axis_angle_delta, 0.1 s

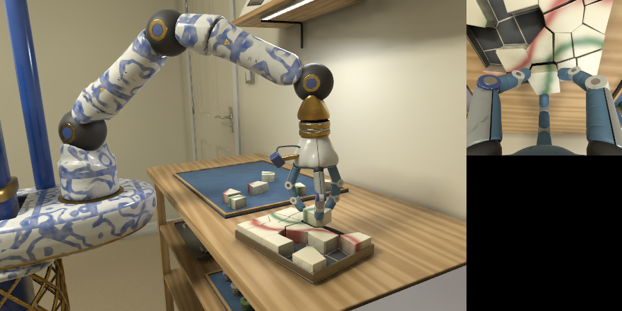R 478 -396 66, 3 -1 -100, 50 87 1, 48, tips 0 -32 146, 27 16 146, -28 16 146. Base. Camera 64 -911 310, 40 89 -19, 91 -42 -4

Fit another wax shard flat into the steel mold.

position: -0.2 0.0 -0.5; rotation: 0.05 1.00 0.00 1.1; gripper: 3.3; thumb: 0.0 0.7 -0.2; index: -0.7 -0.4 -0.2; middle: 0.8 -0.5 -0.3
base: 0.0 0.0 0.0
